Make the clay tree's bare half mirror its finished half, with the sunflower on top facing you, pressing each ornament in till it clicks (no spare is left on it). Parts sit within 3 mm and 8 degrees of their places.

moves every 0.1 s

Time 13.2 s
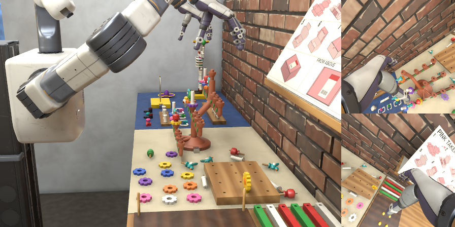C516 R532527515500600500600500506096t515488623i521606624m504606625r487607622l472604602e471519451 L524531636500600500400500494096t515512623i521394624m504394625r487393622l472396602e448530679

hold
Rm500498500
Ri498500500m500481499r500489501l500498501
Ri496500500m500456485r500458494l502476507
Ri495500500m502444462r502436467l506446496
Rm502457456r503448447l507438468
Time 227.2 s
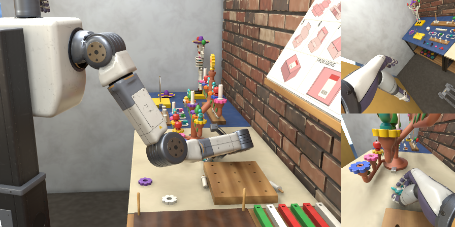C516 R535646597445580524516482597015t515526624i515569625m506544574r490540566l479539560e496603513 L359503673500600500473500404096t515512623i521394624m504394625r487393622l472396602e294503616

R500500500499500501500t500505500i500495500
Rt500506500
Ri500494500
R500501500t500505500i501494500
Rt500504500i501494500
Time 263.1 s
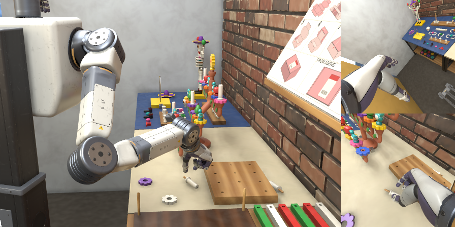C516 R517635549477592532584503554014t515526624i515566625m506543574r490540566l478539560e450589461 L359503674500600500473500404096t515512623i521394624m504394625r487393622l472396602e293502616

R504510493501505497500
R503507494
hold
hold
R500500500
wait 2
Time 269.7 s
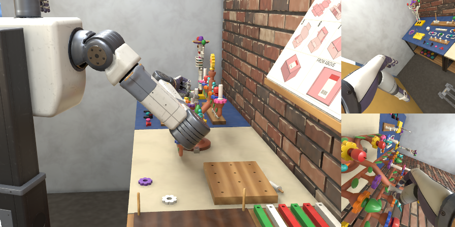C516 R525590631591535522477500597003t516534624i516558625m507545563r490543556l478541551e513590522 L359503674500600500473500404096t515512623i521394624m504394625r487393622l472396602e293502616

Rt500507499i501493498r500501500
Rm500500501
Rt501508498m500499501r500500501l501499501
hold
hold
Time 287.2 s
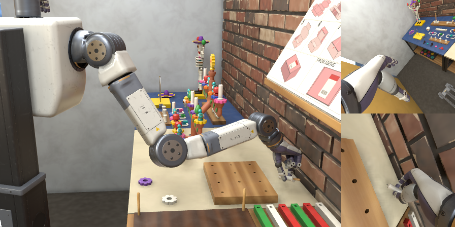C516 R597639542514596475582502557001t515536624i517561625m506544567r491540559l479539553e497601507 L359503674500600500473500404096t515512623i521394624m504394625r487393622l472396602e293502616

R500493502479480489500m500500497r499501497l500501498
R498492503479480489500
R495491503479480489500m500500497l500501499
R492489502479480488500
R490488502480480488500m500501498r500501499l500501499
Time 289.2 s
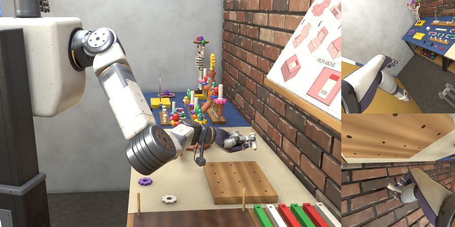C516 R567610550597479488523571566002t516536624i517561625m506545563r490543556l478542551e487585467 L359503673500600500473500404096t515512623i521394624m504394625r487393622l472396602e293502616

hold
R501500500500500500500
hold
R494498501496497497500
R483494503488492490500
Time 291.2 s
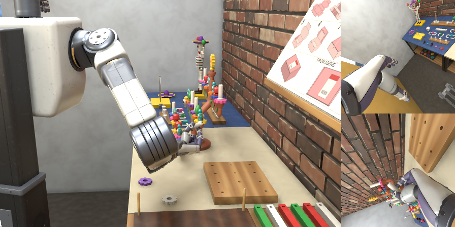C516 R520605572522447582582555514002t518536624i517561625m506545563r490543556l478542551e489577461 L359503673500600500473500404096t515512623i521394624m504394625r487393622l472396602e293502616

R479507522483491476500
R482507523483491476500
R484507525483491476500
R488506527483492476500
R491504528483492477500t500516494
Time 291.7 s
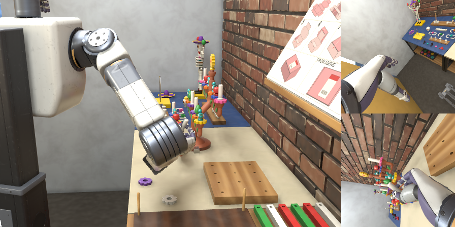C516 R511609585492471595596523515002t518536624i517561625m506545563r490543556l478542551e495579467 L359503673500600500473500404096t515512623i521394624m504394625r487393622l472396602e294502616

R495503528482492478500
R499501527482492480500
R501499523485494484500
R502498516490496489500
R501499509495498493500
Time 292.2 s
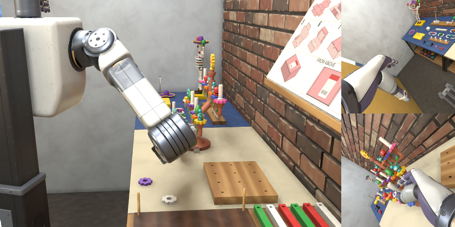C516 R510610596477498597597501523002t517536624i517561625m506545563r490543556l478542551e500579471 L359503674500600500473500404096t515512623i521394624m504394625r487393622l472396602e293502616

R501499504497499497500
R500500502
hold
hold
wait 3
L502503498499501499500
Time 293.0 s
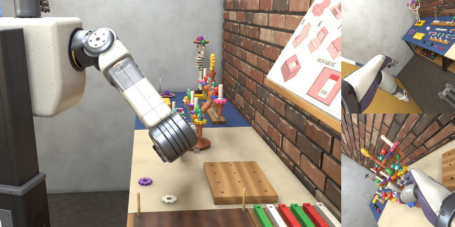C516 R510610596477500597597500523002t517536624i517561625m506545563r490543556l478542551e501579471 L359503673500600500473500404096t515512623i521394624m504394625r487393622l472396602e293502616

L505506496497503497500
L510513492494506494500
L514519488491508491500
L518527483488510488500
L521530481487511486500
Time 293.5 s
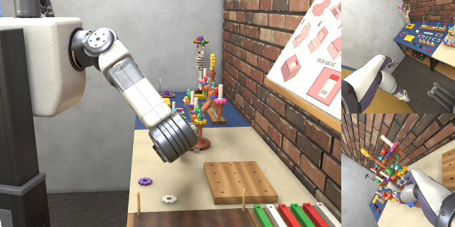C516 R510610596477500597597500523002t517536624i517561625m506545563r490543556l478542551e501579471 L365510668510599488463493407096t515512623i521394624m504394625r487393622l472396602e291507616

L521529481488511486500
L518525485489510488500
L513517489492507492500
L508510494495504495500
Rt500515495i502484494 L504504497498502497500
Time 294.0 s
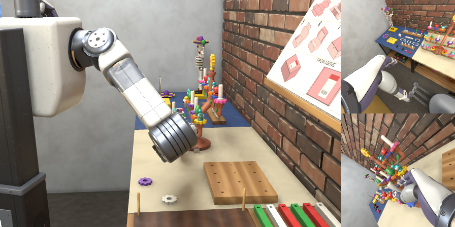C516 R510610596477500597597500523002t517536624i517561625m506545563r490543556l478542551e501578471 L373521661524593471448486415096t515512623i521394624m504394625r487393622l472396602e289515616

L501503498499501499500
hold
hold
hold
hold
hold
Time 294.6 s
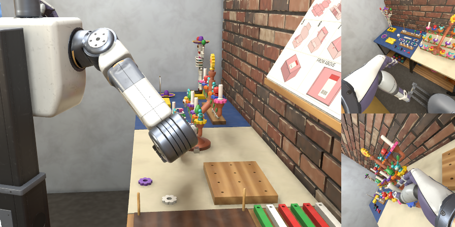C516 R510610596477500597597500523002t516536624i516561625m506545563r490543556l478542551e501579471 L373522660524592469448486416096t515512623i521394624m504394625r487393622l472396602e288516616

R500501500500500499500
R500503500
R500506499
R499509499
R499511499500500499500
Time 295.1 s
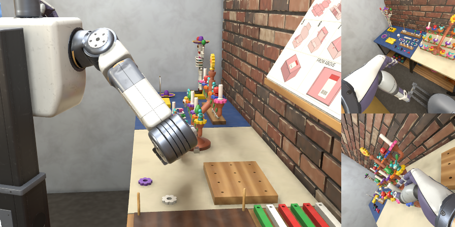C516 R510613596477501597597499523002t516536624i516561625m506545563r490543556l478542551e500579472 L373521660524592469448486416096t515512623i521394624m504394625r487393622l472396602e288516616

R500513500
R500514500
R500515500
R500512500
R500508500
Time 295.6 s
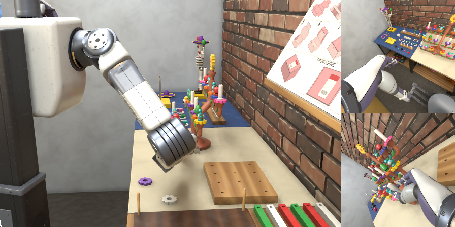C516 R510619596477501597597498523002t516536624i516561625m506545563r490543556l478542551e500582474 L373521660524592469448486416096t515512623i521394624m504394625r487393622l472396602e288516616

R500504500
hold
hold
hold
R500501500t502526489i504475488
Rt504536481i506465480
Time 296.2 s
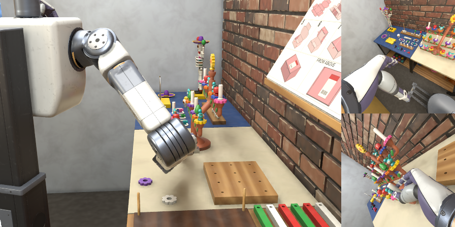C516 R510620596477501597597498523002t516536624i516560625m506545563r490543556l478542551e499583474 L373521660524592469448486416096t515512623i521394624m504394625r487393622l472396602e288516616

R500504500t505537481i507464480
R500507500
R500511500
R500514499t503536481 L501500501
R500515499
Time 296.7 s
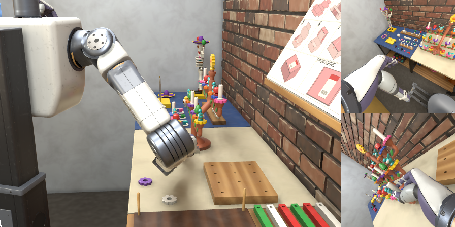C516 R510621596477499597597497523001t519536624i516560625m506545563r490543556l478542551e499584475 L373521660525592470448486416096t515512623i521394624m504394625r487393622l472396602e288516616

R500515499t502537479
hold
R500513499
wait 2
R500510499
R501507499
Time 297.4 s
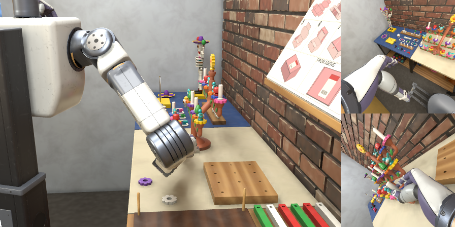C516 R510622596477499597597496523000t522537624i516560625m506545563r490543556l478542551e499584476 L373521660525592470447486416096t515512623i521394624m504394625r487393622l472396602e288516616

R501503500
R500498500
R500496500
R501496500
R501496500
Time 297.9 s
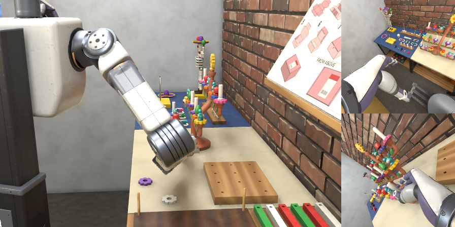C516 R509621596477501597597498523000t519537624i516560625m506545563r490543556l478542551e499583474 L373521661524592469448486416096t515512623i521394624m504394625r487393622l472396602e289516616

Re504496501
hold
hold
Rt504537480
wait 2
R501498500501500500500t502520492i503481492
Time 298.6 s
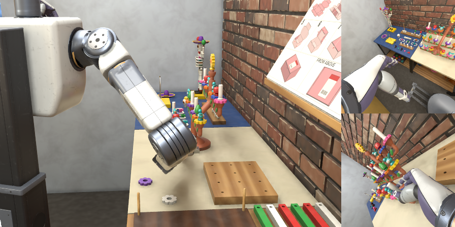C516 R510621596477501597597499523001t518537624i516560625m506545563r490543556l478542551e500582474 L373521661524592469448486416096t515512623i521394624m504394625r487393622l472396602e288516616

Rt500501500i500500501
Rt500498500i500502500
R500498499t500497500i500504500
R501497496t500491499i500507499m500500502r500499502l500499501
R501494493t499491499i499507500m500497504r500497503l500500503
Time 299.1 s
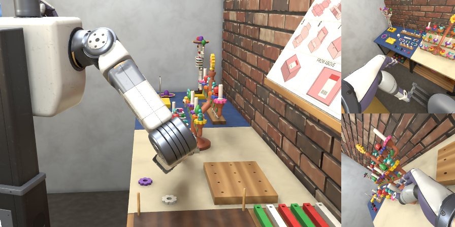C516 R510619596477500597597498523008t517532624i516565625m506545563r490543556l478542551e500581474 L373521661524592469448486416096t515512623i521394624m504394625r487393622l472396602e288516616

R501486488499500500500t498493500i499503500m500499507r500498506l500499504
R499477485t499498500m500500506r500499504l500499503
R491472485498501499500m500502505r500500503l501498505
R481471488497502499500t499501500m500501504r500500502
R469476492i500499500m500500502r500500502l501499503
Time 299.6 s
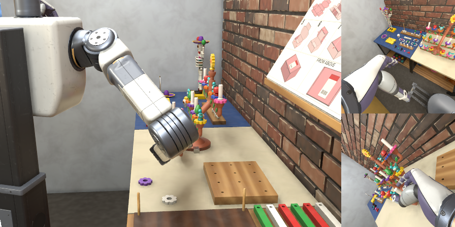C516 R507609589478504598598498522015t516526624i515568625m506544571r490540562l479539558e500573466 L374521660524592469448486416096t515512623i521394624m504394625r487393622l472396602e288516616

R460482496m500500502r500500502l500500502
R458488498502499500500m500500502r500500502
R461491499503498501500r500500502l500500501e485510497
R472493500r500500502e491507499
R482495500502499501500
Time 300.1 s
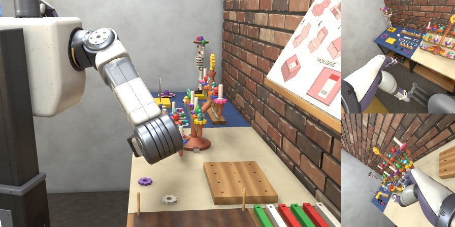C516 R489603588478502597597498523015t515526624i515568625m506544574r490540565l478539560e492576462 L373521661524592469448486416096t515512623i521394624m504394625r487393622l472396602e288516616

R492498500
hold
hold
hold
hold
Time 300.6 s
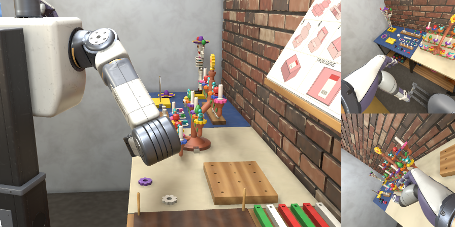C516 R487602588477501597597499523015t515526624i515568625m506544574r490540566l479539560e491577462 L373521661524592469448486416096t515512623i521394624m504394625r487393622l472396602e289516616

hold
hold
hold
hold
hold
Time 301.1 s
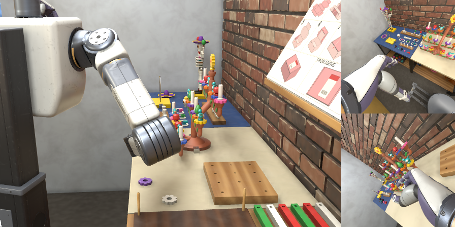C516 R487602588477501597597499523015t515526624i515568625m506544574r490540566l479539560e491577462 L373521661524592469448486416096t515512623i521394624m504394625r487393622l472396602e289516616

done
